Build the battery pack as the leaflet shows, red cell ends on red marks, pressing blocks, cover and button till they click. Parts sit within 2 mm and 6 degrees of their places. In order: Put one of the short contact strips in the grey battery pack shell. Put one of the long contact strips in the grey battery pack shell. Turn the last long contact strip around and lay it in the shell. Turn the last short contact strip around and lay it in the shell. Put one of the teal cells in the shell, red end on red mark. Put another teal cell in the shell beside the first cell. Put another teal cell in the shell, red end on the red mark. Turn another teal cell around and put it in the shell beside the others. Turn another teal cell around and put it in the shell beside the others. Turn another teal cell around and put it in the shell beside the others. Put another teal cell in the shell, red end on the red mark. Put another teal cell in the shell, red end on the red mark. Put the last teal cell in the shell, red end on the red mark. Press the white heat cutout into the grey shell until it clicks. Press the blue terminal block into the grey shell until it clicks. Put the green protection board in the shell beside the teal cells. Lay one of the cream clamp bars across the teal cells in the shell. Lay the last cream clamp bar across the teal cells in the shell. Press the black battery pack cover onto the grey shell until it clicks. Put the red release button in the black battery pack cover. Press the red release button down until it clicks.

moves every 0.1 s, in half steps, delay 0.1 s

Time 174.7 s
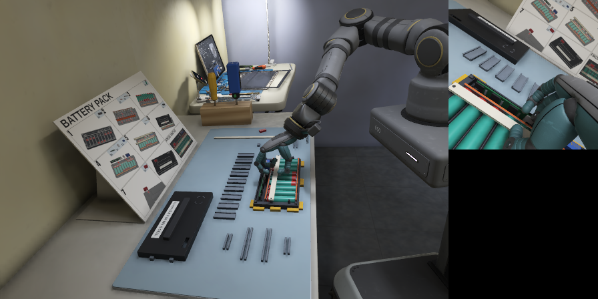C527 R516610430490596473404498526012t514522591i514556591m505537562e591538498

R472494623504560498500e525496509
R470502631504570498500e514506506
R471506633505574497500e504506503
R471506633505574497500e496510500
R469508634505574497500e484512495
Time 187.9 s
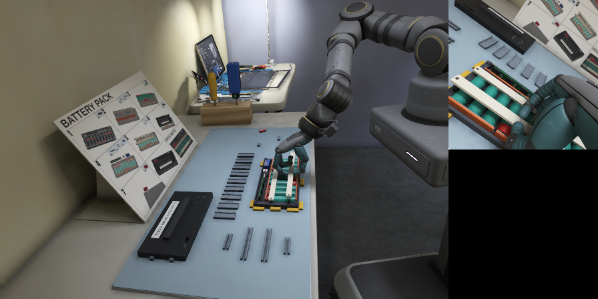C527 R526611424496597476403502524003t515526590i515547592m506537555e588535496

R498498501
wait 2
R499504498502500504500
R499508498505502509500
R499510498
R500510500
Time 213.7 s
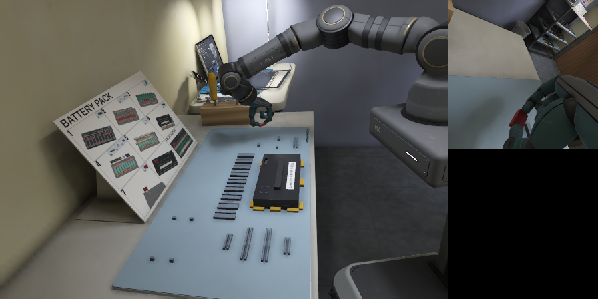C527 R517608495500600502588500548011t515523591i514555592m505538553e568533479

R488498362502462499500
R488498362502462499500
R489498363503462501500
R489498363501462502500
R489500363501462502500
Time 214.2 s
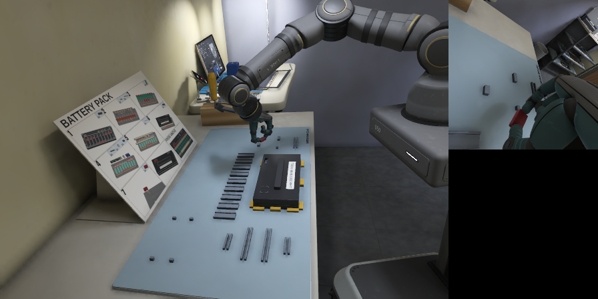C527 R514607465499600504571498571011t515523591i514555592m505538553e563528471

R489500363501462502500e469504442
R490500365503462501500e469510437
R490498365501462502500
R490498365501464502500
R490500365501464502500
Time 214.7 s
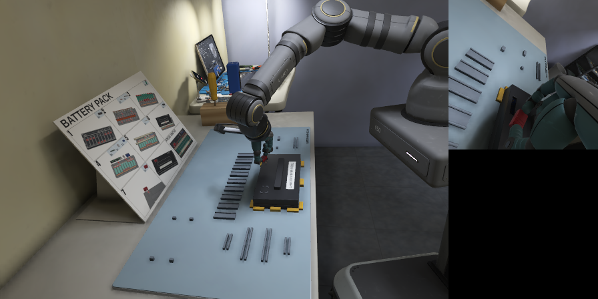C527 R511607436496600504548498588011t515523591i514555592m505538553e557529456

R489502372501462502500
R490506387501462502500
R493512422501468502500
R497518456501476502500
R500514482501486502500
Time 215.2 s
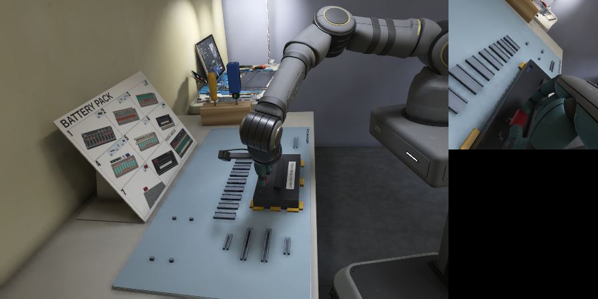C527 R510609414494600505524497597011t515523591i514555592m505538553e554532442

R500508496
R500502500498498501500
hold
hold
hold
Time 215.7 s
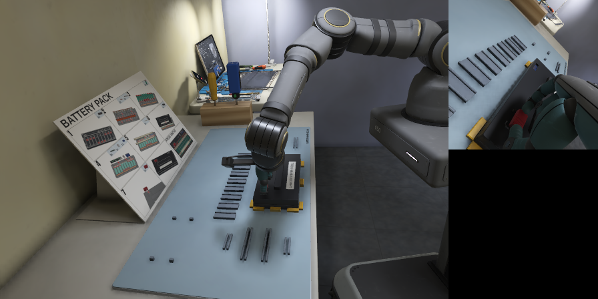C527 R510610413494600504521497598011t515523591i514555592m505538553e553532441

hold
R499498503
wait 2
R499500503
R500500504500498500500t499506498i502492496
R498504505497496499500
R500506504
R499510503
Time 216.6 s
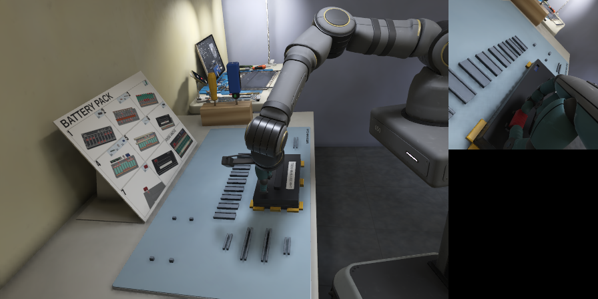C527 R509611414494600503520498598011t514522591i515554592m505538553e554532442

R501512502
R501514502
R500512500
R500512500
hold
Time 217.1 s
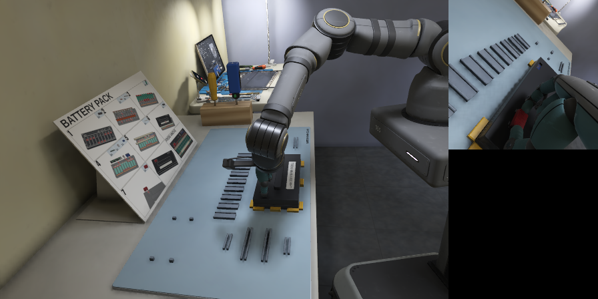C527 R509612414494600503520499598011t514523590i516555591m505538553e553533442

hold
R498510501
R498514501
R498518501
hold
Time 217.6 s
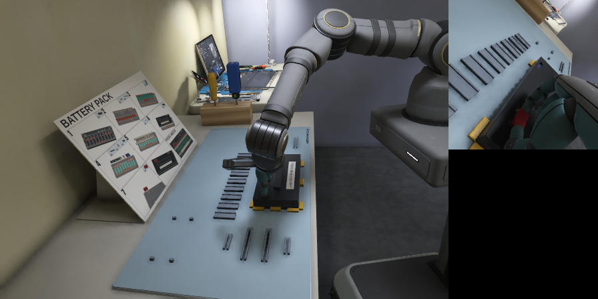C527 R509613414494600503520499598011t514523590i515555591m505538553e553533442

hold
Rt501505499i500492498
R499506503t500502499i500496499
R501498502t500499500i500499500
R501496502i501501500
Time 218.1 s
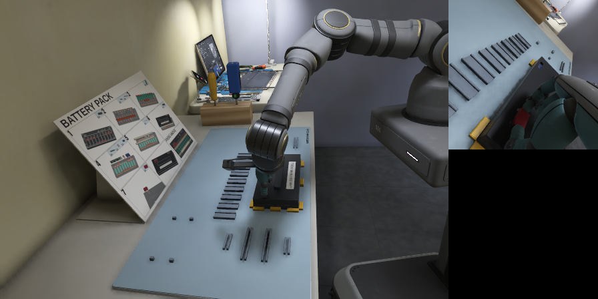C527 R509613414494600503519499598011t514523589i515556591m505538553e553533442

Rt500498500i501502500
Rt499497500i500503500
hold
Ri499502500m500500501
Rt500499501m500499504
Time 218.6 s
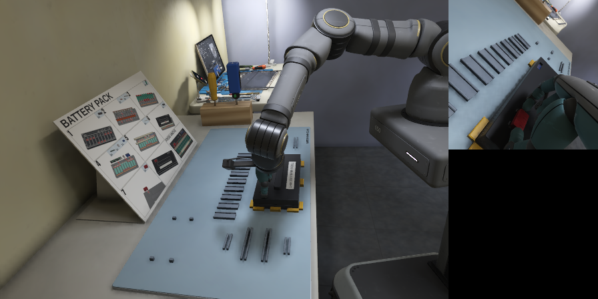C527 R509612414494600503520499598016t513519589i515559591m505538553e553533442

Rt501499501m500498506
R498496501i499501501m500499506
R498484501m500500505
R500472500m500501504
R501474502
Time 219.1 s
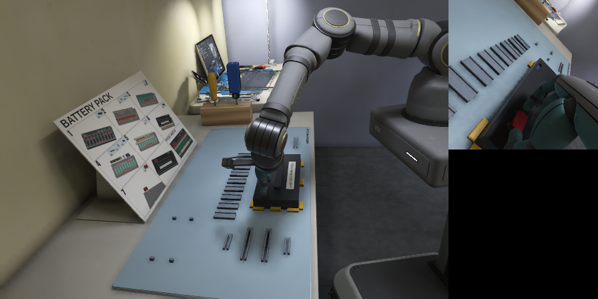C527 R509610414494600503519499598017t514519590i514560592m505536561e554531442

R502486499
R496496484e496512488
R495502469
R493502470
hold
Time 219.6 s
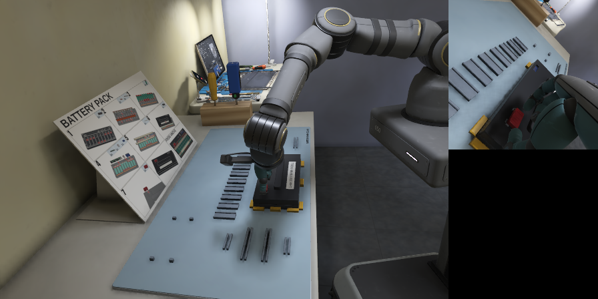C527 R509609410494600503520498598017t514519590i514560592m505537562e553533440

R498500496
hold
hold
R501502502
R501508502
R500512500
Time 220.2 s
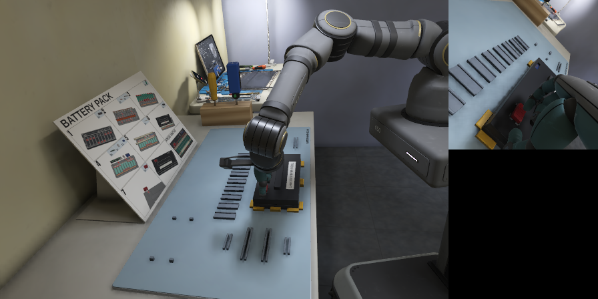C527 R509609409494600503520498598017t514519590i514560592m505537562e553533439

R500514500
R500514500
R501514502
R500514500
R500516500500500500500
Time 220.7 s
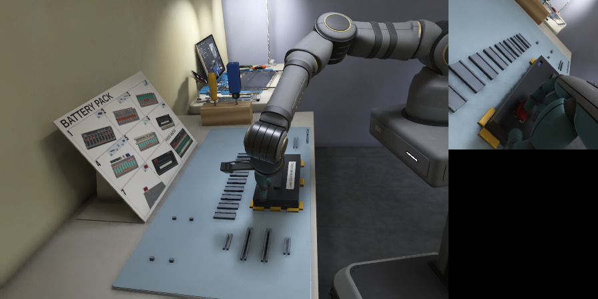C527 R509612409494600503520498598017t514519590i514559590m505537562e553535438

R500514500i499502502
hold
hold
R499504498
R499498498t500503500i499500502
R499496498t500505499i500497501m500500498
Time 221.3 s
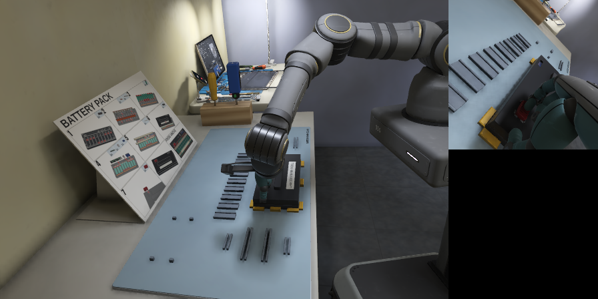C527 R509612409493600504520497598017t514519590i514559590m505537562e553535438

Rt501507498i501495499m500500497
Rt500499500i500500501m500500501
hold
hold
R499486503
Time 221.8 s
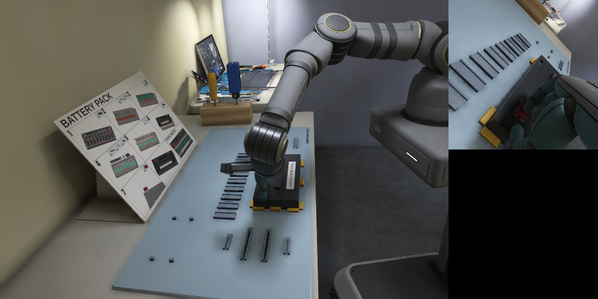C527 R509612409494600503520498598014t514521590i514557590m505537562e553534438

R501470502t500496500i499505501
R504446500t499492501i498510501
R509432500t499488504i498514504
R512422498t499486507i499512506e516444505
R517420498i500508505e519440501
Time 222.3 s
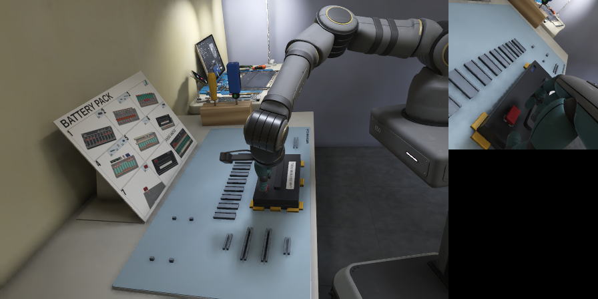C527 R509602409493600503520498598030t513511593i512570594m505537563e555528440

R519418497e525432496
R519422497e527438495
R515436499e524448494
R511454499e518466495
R506474499e512480496
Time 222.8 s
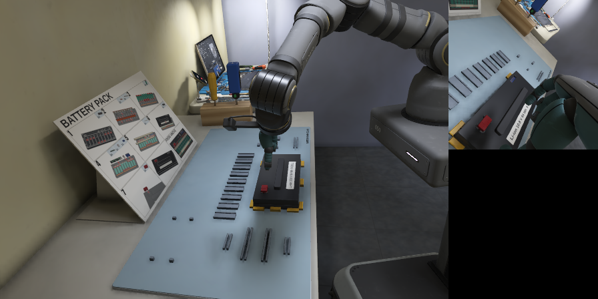C527 R513586408493600503520498598040t513503597i513575598m505537563e560515439

hold
hold
hold
hold
hold
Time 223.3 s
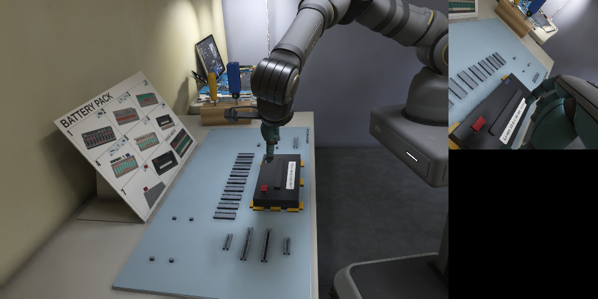C527 R514584408494600503520498598040t513503597i513575598m505537563e560514439

hold
hold
R499498503
hold
hold
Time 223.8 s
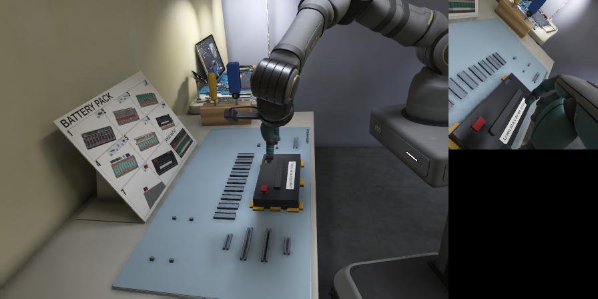C527 R513584408494600503520498598040t513503597i513575598m505537563e560514439

done
